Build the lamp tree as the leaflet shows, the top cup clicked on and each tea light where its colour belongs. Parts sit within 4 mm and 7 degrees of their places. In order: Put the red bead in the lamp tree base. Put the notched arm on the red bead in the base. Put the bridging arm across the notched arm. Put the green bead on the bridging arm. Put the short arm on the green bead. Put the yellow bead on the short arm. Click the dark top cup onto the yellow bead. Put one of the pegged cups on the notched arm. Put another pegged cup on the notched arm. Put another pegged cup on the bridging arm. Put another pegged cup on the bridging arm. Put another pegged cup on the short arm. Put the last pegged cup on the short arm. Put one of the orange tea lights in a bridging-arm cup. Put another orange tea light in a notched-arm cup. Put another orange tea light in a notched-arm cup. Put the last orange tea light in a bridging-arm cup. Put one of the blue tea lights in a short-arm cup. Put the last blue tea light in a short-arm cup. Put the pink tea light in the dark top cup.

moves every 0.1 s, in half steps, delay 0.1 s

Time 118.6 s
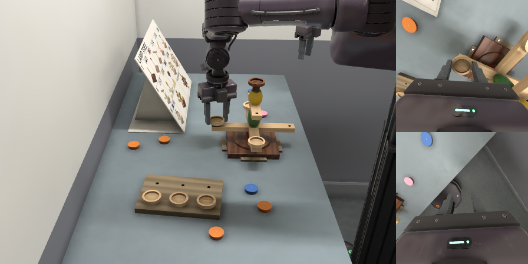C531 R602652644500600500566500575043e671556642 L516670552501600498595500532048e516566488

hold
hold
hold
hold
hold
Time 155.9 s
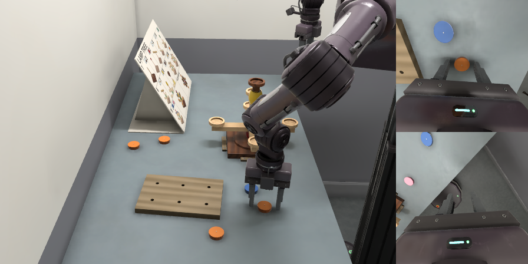C531 R602651644500600500566500575043e670556643 L545690474500600500598500480058e549572416

hold
L502500499500500500495
hold
hold
L500496500
L501478502
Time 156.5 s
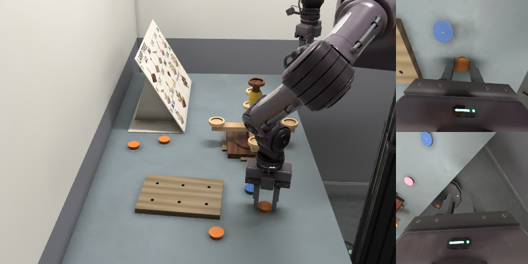C531 R602651644500600500566500575043e670556643 L545690474500600500598500480036e549572415

L504456507
L513436534
L526428563
L532434587
L537448600e399518591
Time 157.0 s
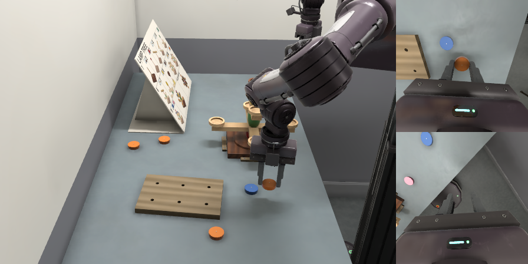C531 R602651644500600500566500575043e670556643 L549675484500600500598500480036e548570416

L540458607e389522624
L542466611e400528645
L542472611e416520659
L544474610e431486678
L543476608e448450685
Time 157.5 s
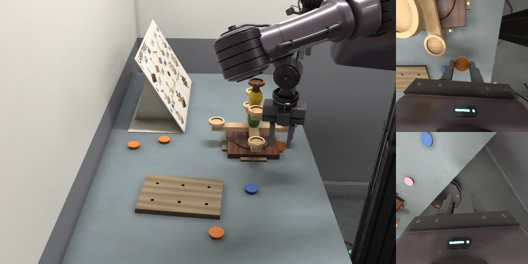C531 R602652644500600500566500575043e670556643 L559665514500600500598500480036e522576451

L544478610e478434686
L541482605e502444659
L539486597e519460630
L534494582e523484596
L526502563e522502568
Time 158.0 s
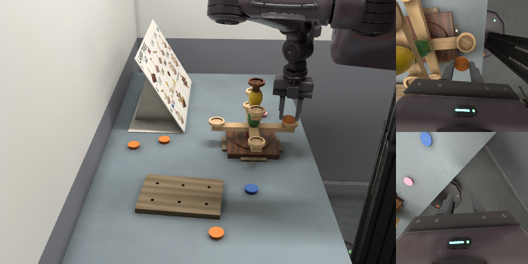C531 R602652645500600500566500575043e670556643 L570661542500600499598500480036e518562497

L517510541
L508516520
L503512505
L502504499
hold
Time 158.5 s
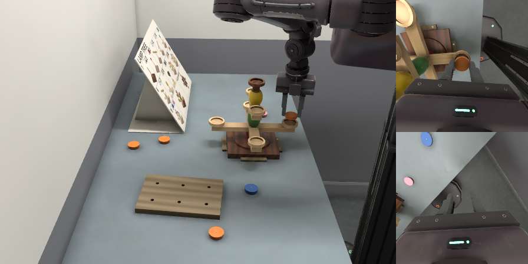C531 R602651644500600500566500575043e670556643 L573663551500600500598500480036e522564508

hold
hold
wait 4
L501508497504500500500
L500516496506500499500
L500514496506500499500
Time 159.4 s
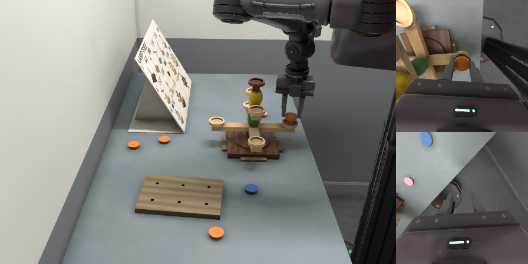C531 R602652644500600500566500575043e670556643 L573665550500600502598500480036e522565507

L501510497
L501508497
L502508499
L502508499
L501506497500500500515
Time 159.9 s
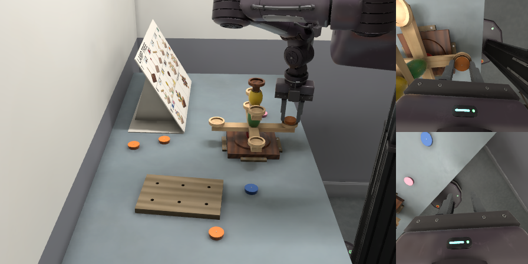C531 R602652644500600500566500575043e670556643 L573668550501600504598500480036e521567505

hold
L501500497
hold
hold
hold
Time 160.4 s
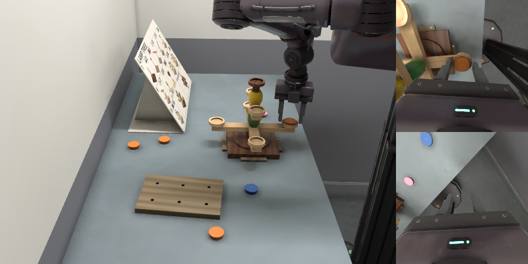C531 R602652644500600500566500575043e670556643 L573668550501600503598500480051e521568505

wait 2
L501482488
L499468476500500500507
L492474441
L485490406
L482504388498500501500e478486410
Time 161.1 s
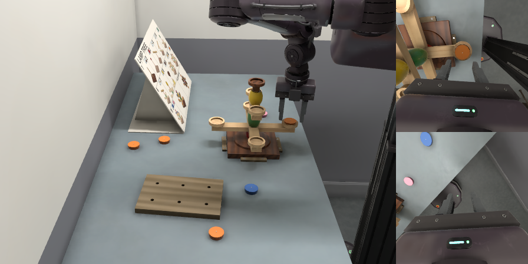C531 R602652645500600500566500575043e670556643 L572664542501600503598500480053e519565500

Re498500501 L481512381e487486401
L479516382e493490384
L474518385e505490362
L467518386e523482346
L460520390498500501500e540478344
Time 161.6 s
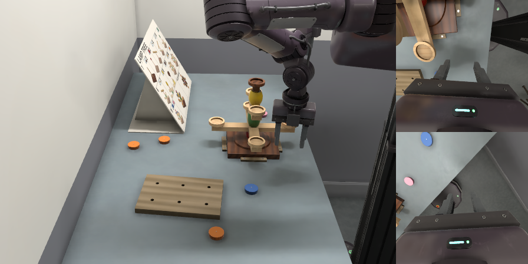C531 R602652644500600500566500575043e671556642 L564667510500600503598500480058e516562468

Re496500502 L458518398e557474355
L454518407e576484361
L450518413e603508356
L441516413e625522367
L432518409e624528397
